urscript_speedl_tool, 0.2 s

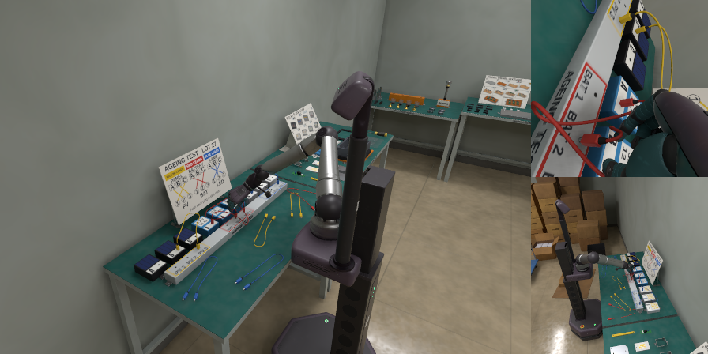R -154 949 1441, -33 89 31, -70 -1 -71, 11, tips 15 29 124, 15 66 126, 6 44 74, -10 40 66, -21 39 60. Base. Camera 1040, 0 47 88, 100 0 0

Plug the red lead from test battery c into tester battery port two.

speedl(in_tool([0.052, 0.001, 0.025, 0.00, 0.00, -0.01]), a=5)
rq_move(223)
set_thumb([0.000, 0.000, 0.000])
set_index([0.000, 0.000, 0.000])
set_middle([0.000, 0.000, 0.000])
set_ring([0.000, 0.000, 0.000])
set_little([0.000, 0.000, 0.000])
set_base([0.000, 0.000, 0.00])
